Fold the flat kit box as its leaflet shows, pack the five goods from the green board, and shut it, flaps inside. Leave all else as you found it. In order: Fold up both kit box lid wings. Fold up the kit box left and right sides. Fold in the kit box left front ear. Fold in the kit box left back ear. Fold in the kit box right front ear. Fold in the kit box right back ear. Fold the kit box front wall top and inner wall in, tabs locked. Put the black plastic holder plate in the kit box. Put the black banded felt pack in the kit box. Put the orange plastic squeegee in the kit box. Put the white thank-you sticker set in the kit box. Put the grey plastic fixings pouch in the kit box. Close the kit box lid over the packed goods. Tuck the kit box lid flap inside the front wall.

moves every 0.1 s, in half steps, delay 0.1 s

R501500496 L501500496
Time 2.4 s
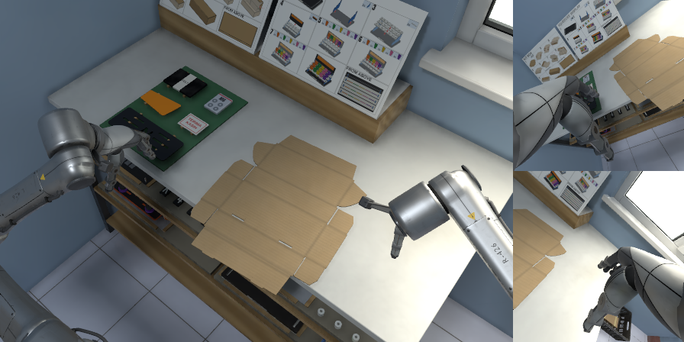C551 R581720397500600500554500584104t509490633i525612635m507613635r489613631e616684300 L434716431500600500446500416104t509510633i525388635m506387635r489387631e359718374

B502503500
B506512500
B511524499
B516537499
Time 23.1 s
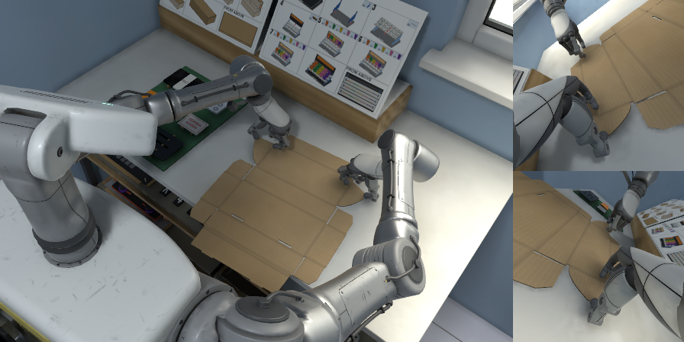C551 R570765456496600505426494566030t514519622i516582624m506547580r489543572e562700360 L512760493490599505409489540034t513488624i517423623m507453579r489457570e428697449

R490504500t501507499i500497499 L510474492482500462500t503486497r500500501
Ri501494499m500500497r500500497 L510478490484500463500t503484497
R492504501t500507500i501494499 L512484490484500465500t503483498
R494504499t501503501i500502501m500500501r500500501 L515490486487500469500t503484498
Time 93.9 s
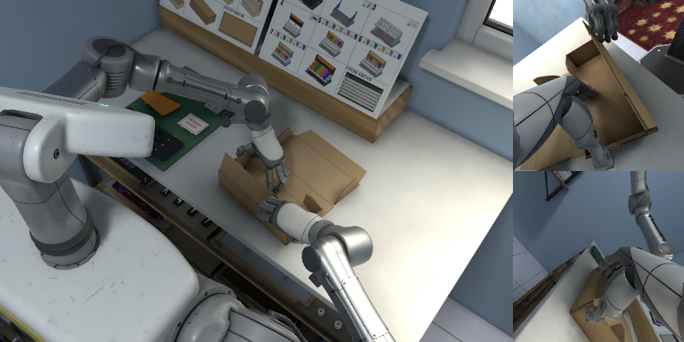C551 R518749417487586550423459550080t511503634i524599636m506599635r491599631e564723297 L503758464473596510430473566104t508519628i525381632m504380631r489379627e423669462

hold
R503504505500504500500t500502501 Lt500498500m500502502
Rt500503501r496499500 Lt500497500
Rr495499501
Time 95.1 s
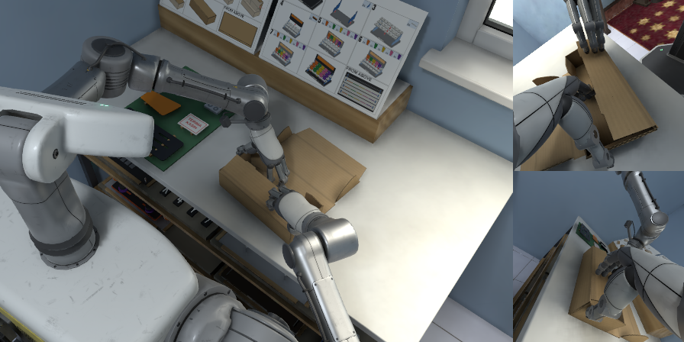C551 R522749422495593536446467577069t512509634i524592636m508596635r489593631e551732304 L504758465473596510429473565104t508517628i525381632m504380631r489379627e423669462

R509514518469520501500t500502500i500501500m499496501r500497500
R506510511478512498500t500501500r500497500
R504508503488506498500t500501500i500499500 Lm504502502
Lt500501500
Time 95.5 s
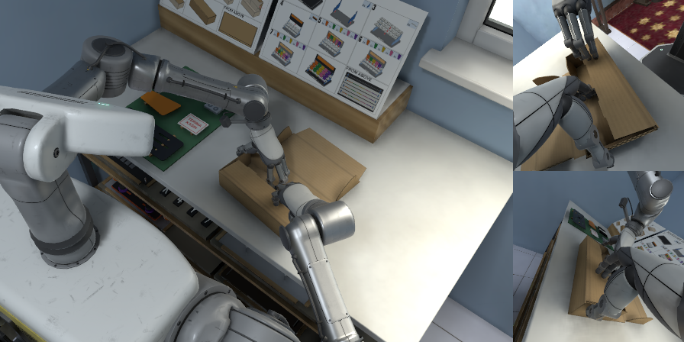C551 R523750425496597522456479587069t512509634i525595636m507592636r489589631e550732311 L504758465473596510429473565104t508517629i525381632m505379631r489379627e423669462

hold
R500508500496498497500 Lm504502502
R508512501487494496500t500500499
R516518503475490492500 Lm505501502
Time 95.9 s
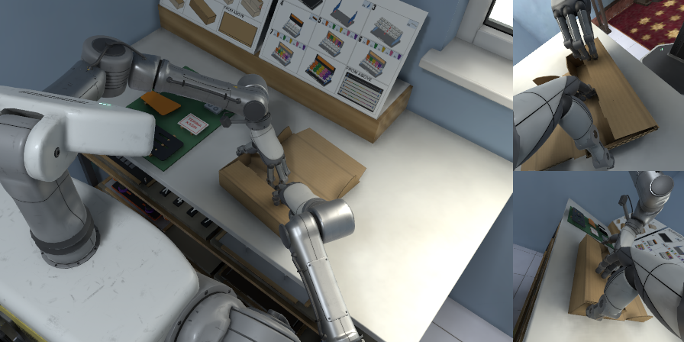C551 R524750425496598521456480588069t512509634i525596635m507592636r489589631e551731312 L504758465473596510428473564104t508518628i525381632m505379631r489379627e423669462

R515522505467490490500t499495500i499501500m500506500r500511500
R509522506467492492500t499496500i499498500m500504499r500508500
R504520503477496494500t499496501i499498501m500505500r500508500
Rt500498500
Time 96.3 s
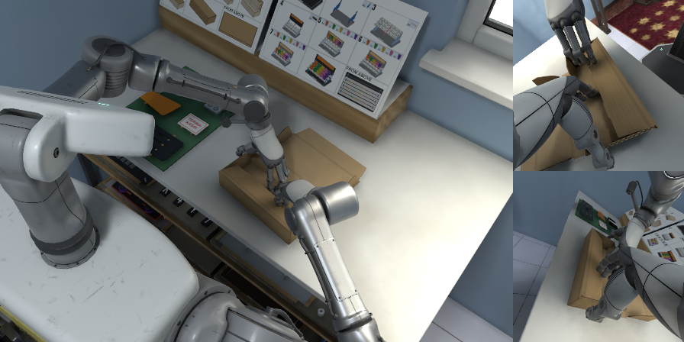C551 R526752426499600503451497587077t511505634i525601635m507596635r489597632e557726322 L504758465473596510429473565104t508518628i525381632m509380631r489379627e423669462

R499512496492498497500i500496501 Lm500501502
Ri500495501
Lm499501502
Ri501494501
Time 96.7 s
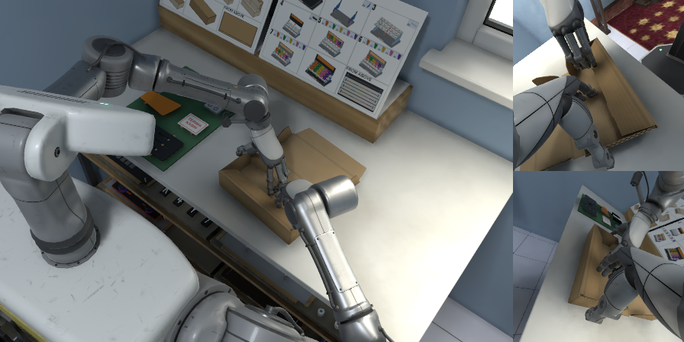C551 R526753426500600500451500587080t511504634i524601635m507598636r489599632e557726323 L503758465473596510429473565104t508518628i525381632m509380631r489379627e423669462

R496510497487492496500 Lm498501502
R496516497475486492500i501494500
R496518499468482488500i501493500
R494518497468482488500 Lm498501502
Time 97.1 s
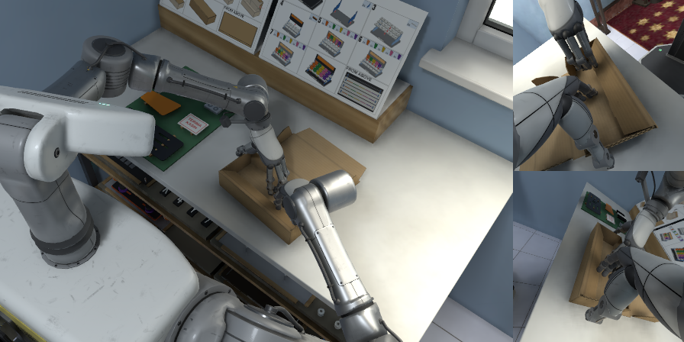C551 R526754426504600491447510584079t511504634i524600635m507598636r489599632e559722330 L503758465472596510429473565104t508518628i525381632m508380631r489379627e423669462

R492516497469480489500
R493514493469480489500
R497514493470482487500i502497501 Lm497500502
R497518493472486487500
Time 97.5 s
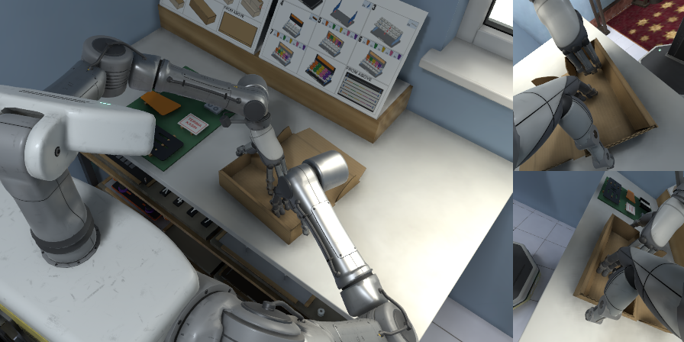C551 R526757425513595472439530574078t511504634i522597635m507598636r489599632e560716341 L503758465473596510429473566104t508518628i525381632m508380631r489379627e423669462

R497518491479490490500
Ri504499500 Lm496500502
R498516486i505500500
R498516486494496499500
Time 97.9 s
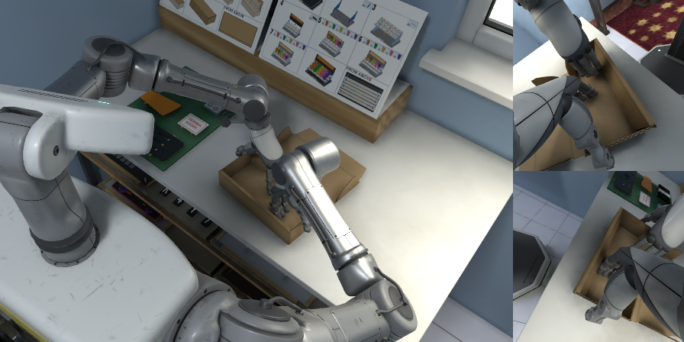C551 R526757426519592465439539569077t511504634i522596635m507598636r489599632e559714346 L503758465473596509430473566104t508518628i525381632m507379631r489379627e423669462

Ri506500501 L494512501
R498518486i506501501 L491490503503498507500m496501502
R498520486i507501501 L491466505500498502500
Ri506503501 L497446506492498490500m499501501
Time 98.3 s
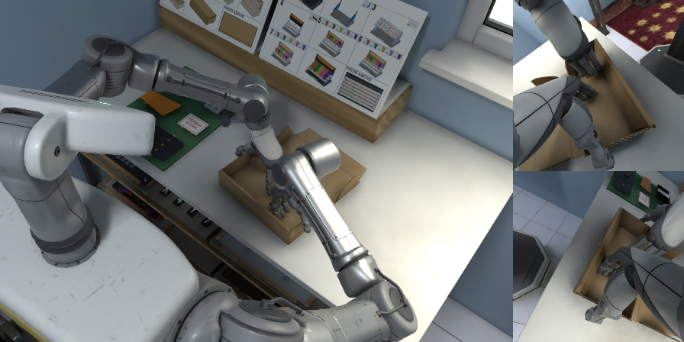C551 R526757426518592465438538569076t511504634i524594635m507598636r489599632e559715345 L502757465472596509429473565104t508518628i525381632m504379632r489379627e421667463

Ri505505500 L500442502481496480500t500498501i500500499m502501500r500501501e464488508
Ri504507500 L496452499480490476500i500500499e458498507
Ri504508500 L496464497485484479500i500503501m502505501e457502505
Ri503509500 L493478493494476487500t500496503m501505502r500504502e457498505
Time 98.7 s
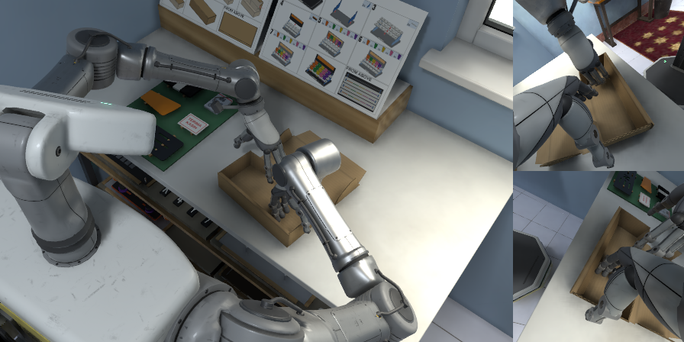C551 R526757425518592465438538569076t511504634i526593636m507598635r489599632e559714345 L503746465485599497424490564104t508517629i524385634m506381633r489380627e412665464

Ri503510499m500501500 L490492486499470494500t500495501i500505501m501502500r500507504e457492505
Ri503511499 L489494484501468496500t500481504i500511503m500505501r500508503
Ri502512499 L489494482501466496500t500497502i501500500m500503502r500501500
Ri502512499m499501500 L487496482503466496500t500499502i501497499m500503502r500501500
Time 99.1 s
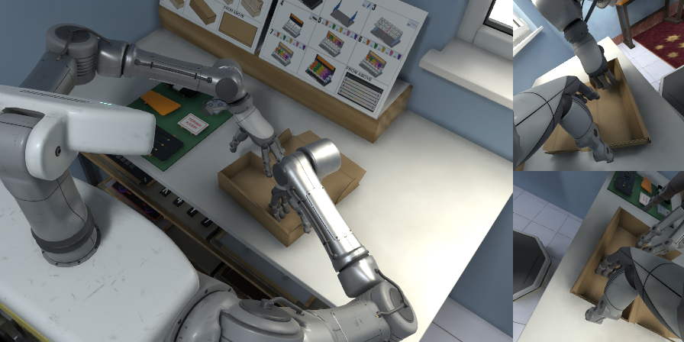C551 R526757425518592465438538569076t511504634i526594636m507598635r489599632e559715345 L501744463491599494412495547097t510505633i524398638m507387634r489387631e403663465

Ri502513499 L487496483503466496500t500499500i501497498m500504501r500504501
Ri502514499 L489496484501466496500t501493500i500502498m500505500r500509501
Ri502515498m500501500 L489496482501466496500i500502498m500505500
Ri502515498 L489496482503466496500t501497500i500503498m500507500r500505500
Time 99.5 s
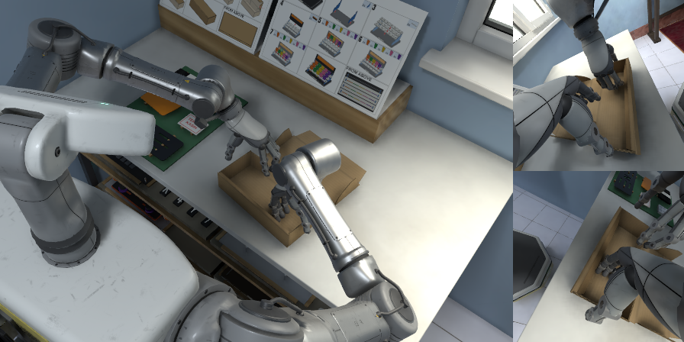C551 R526757425518592465438538568077t511504634i526594636m506599635r489599632e559715345 L499743459495600494403497524091t510502634i525398637m506392635r489393631e394662465

Ri502516498m501500500 L489496482503466496500t501495500i500505499m500509500r500506500
Ri501517498 L489496482501466496500t501494500i500504500m500510500
L489498484501466496500t501494500i500504500m500505500r500506500
Ri501517497 L490500486503464496500t501495500i500505500m500505500r500505500
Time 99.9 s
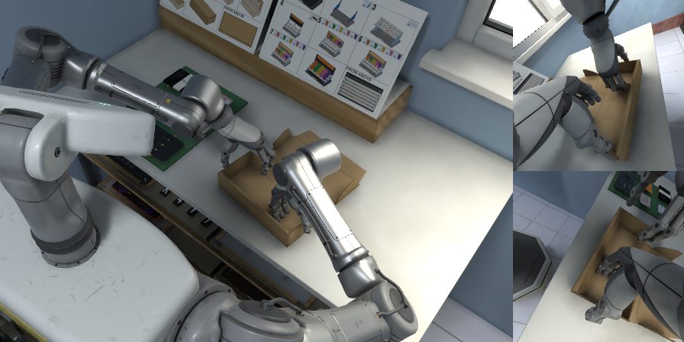C551 R526758425518592465438538568079t511504634i525600635m507598635r489599632e559715345 L496742456499600494400499500077t511496634i525403636m506403635r489400631e386669463

L494500489502462498500t501495500m500505500r500506500
Ri501513498m500501501 L494504489500462500500t501495500i500504500m500505500r500505500
Ri501512498 L496506489500460500500t501495500i500505500m500505500r500505500
L494506489500460500500t501495500i500505500m500505500r500505500e499544484
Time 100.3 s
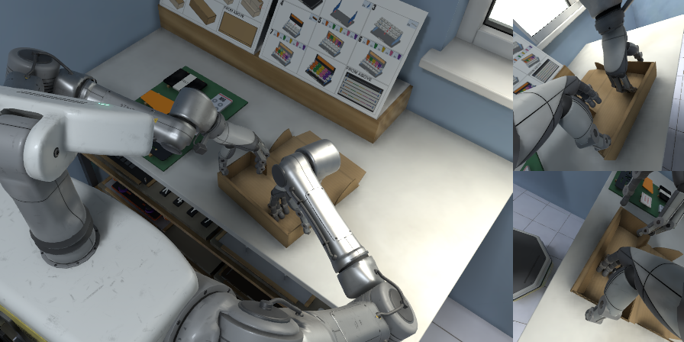C551 R526757425519592465438539568079t511504634i525600635m507598635r489599632e559715345 L495743454501600495404500473065t512490634i525409635m506408636r489407631e383679459

L494504489500460500500t501495500i500505500m500505500r500505500e503540484
Ri501511498 L496504489502460500500t501496500i500505500m500505500r500505500e507540485
L496506487502462500500t501496500i500505500m500505500r500505500
L494506489500462500500t501496501i500505500m500505500r500505500
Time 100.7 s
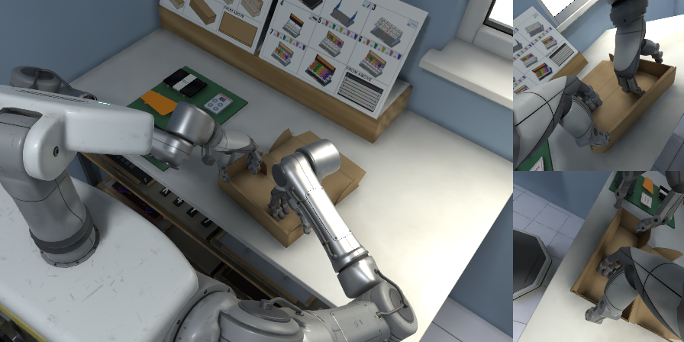C551 R526758425519592465437539568079t511504634i525600635m506598635r489599632e559715345 L494744452503600496415500447053t513484634i524416636m506415636r489413631e383688456

Rm500502502 L494506489500464500500m500505500r500505500
Ri501511498 L497504493500476502500t501496500m500503500r500504500
Ri501510498 Lt500493499i500504499m500502499
L500500498t501487498i500508499m500504499
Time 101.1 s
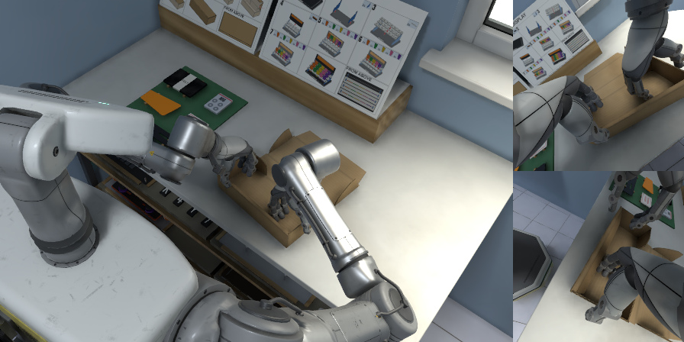C551 R526757425519592465437538568079t511504634i525600635m506598635r489599632e559715345 L493745450504600496428500430043t514480634i524420635m506420636r489419631e385693453

L500500498502500500500t499500500i501500500m501500500
Ri502509499m500504502 Li500497501m500499501
hold
Ri502508499 Lm500499500
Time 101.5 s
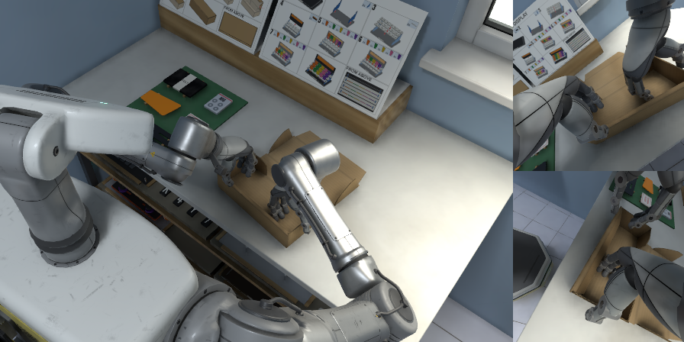C551 R526757425519592466437538568079t511504634i525600635m507597635r489599632e559715345 L493745450504600497429500430040t514477634i525421636m507421636r489420631e385693453

hold
Rm499505501 L500500498
Ri501507499
L502500498
Ri501506499m499506501
Ri502506499
hold
Ri502505499 L497518493t500498500i500502500m500501500r500502500
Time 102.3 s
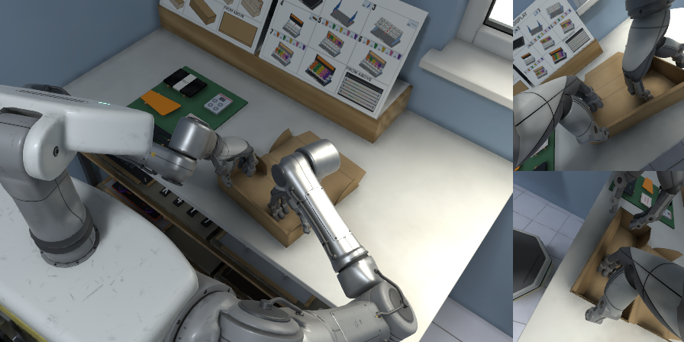C551 R526757425519592465437538568079t511504634i525600635m507597635r489599632e559715345 L493745450504600497428500430042t514478634i525421636m507420635r489420631e386693453

Rm499507501 L494554489500502500500t500493499i500505499m500502499
L494574487500504500500t500498500i500502500m500501500
Ri502504500 L495570491i500499500m500501500e495532481
Rm499508501 L499548496
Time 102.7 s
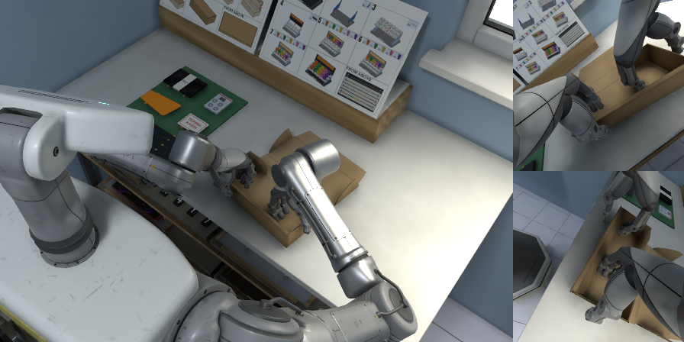C551 R526758425519592465438538568079t511504634i525600635m507597635r489599632e559715345 L492757448503600496427500431036t514475634i525423636m507422635r489422631e384700449

Ri502503500 L500524498
hold
hold
Ri502502500m499509501 Lt500497500i500504500m500503500r500503500
Lt501495500i500505500m500505500r500505500
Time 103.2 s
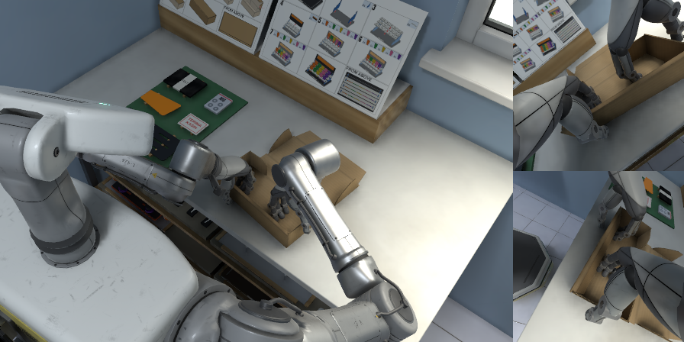C551 R526758425519592465438538568079t511504634i525600635m507597635r489599632e559715345 L492760448503600496427500431037t514476634i525422635m507422635r489422631e384701449

Li500505500r500505500
Ri502501500 Lt501496500i500501500m500499500r500505500
Rm499510501 Lt501497500m500499500r500505500
Lt501497500r499500500
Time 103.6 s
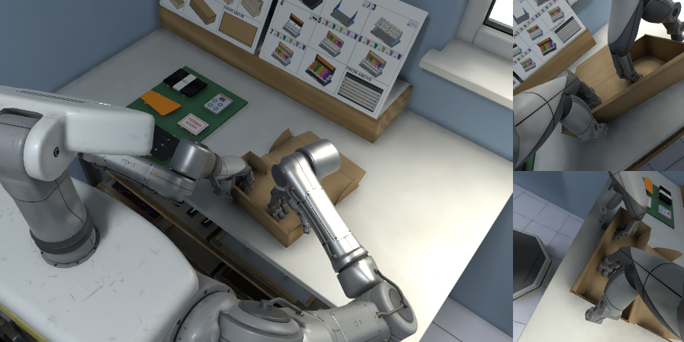C551 R526758425519592465438538568079t511504634i525600635m507597635r489599632e559715345 L492760448504600497427500431029t515470634i525426636m507425635r489427631e384701449

Ri502500500 Lt501497500r500499500
Rm499511501 Lt501497500
Lt501497500
Lt500501500i500501500r500501500
Ri501499500m499512501 Lt501490497i500508498m500504499r500503499
Lt502478492i499515496m500507498r500504499
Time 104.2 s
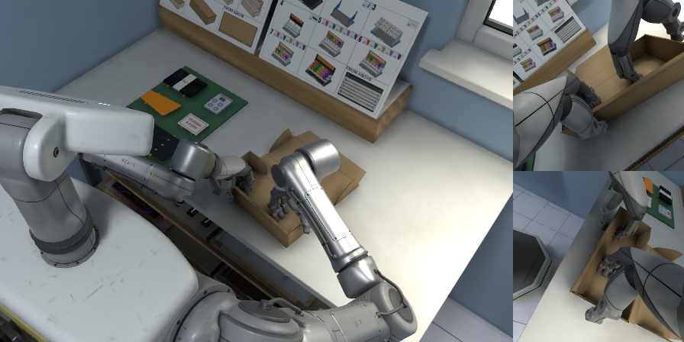C551 R526758425519592465438539568079t511504634i525600635m507597635r489599632e559715345 L492760448504600497427500431026t516467634i525426636m507424635r489427632e384701449

Ri501499501 Lt503470488i498519494m499509497r500505499
Lt503472488i498516495
Rm499513501 Lt503472488i498516495m500507498r500505499
Rm500513501 L498498498t503472488
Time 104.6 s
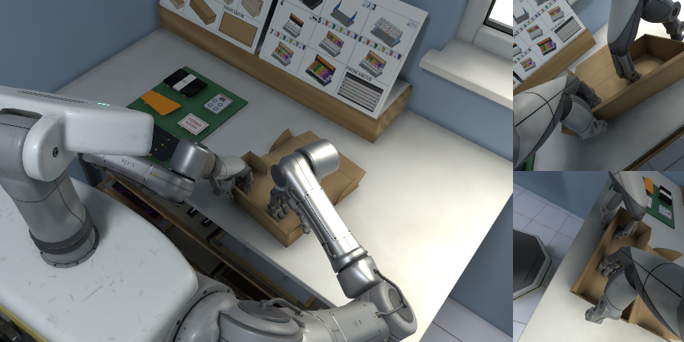C551 R526757425519592465438539568078t511504634i526599636m506597635r489599632e559715345 L492760448504600497427500431019t516464633i525429635m506428634r489429631e384701448

Ri500499500 Lt502472488
Rm500514501 L497498495t502472488i498517494
L497500495t502473488
Ri499499500 L495500495t502473488r500506498
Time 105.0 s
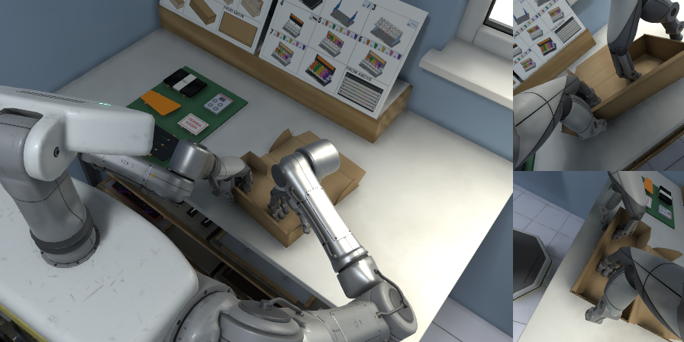C551 R526758425519592465437538568078t511504634i526599636m506597635r489599632e559715345 L491760448504600497427501432018t516463633i524429635m507428635r489429631e384701448

Lt502473488
Rm500515501 L497500495t502473489
Lt502474489r500505499
Lt502474489
Lt501474489
Rm499516501 Lt502468485i498521492m499509496r500507498
